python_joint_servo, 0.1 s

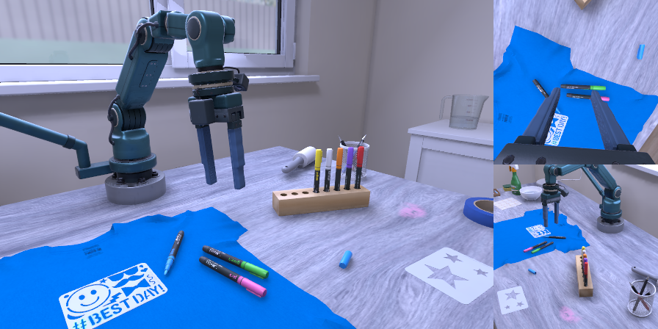R joints -10 36 63 3 76 84, 365 35 136, 7 6 -100, 96 27 9, 51. Camera 762 -229 310, -75 59 -30, 62 79 -1
arm.servo_j([-0.177, 0.625, 1.101, 0.047, 1.333, 1.463])
arm.gripper.move(0.051)

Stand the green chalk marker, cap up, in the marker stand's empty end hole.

arm.servo_j([-0.160, 0.757, 0.961, 0.022, 1.384, 2.039])
